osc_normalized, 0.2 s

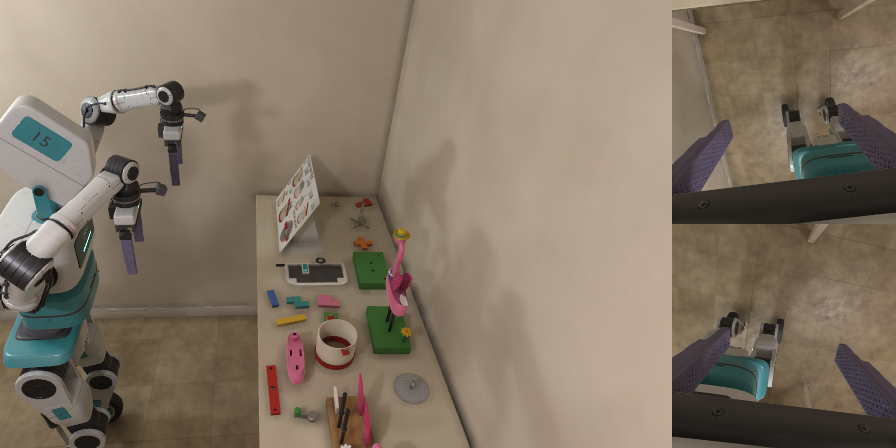R 323 -188 453, 0 0 -100, 0 -100 0, 128. L 413 153 516, 0 0 -100, 0 -100 0, 128. Base. Camera 568 -1309 1343, 21 79 -57, 98 -19 11

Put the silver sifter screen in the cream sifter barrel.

[0.000, 0.000, 0.000, 0.000, 0.000, 0.000, -1.00, 0.000, 0.000, 0.000, 0.000, 0.000, 0.000, -1.00, 0.372, 0.015, 0.112]
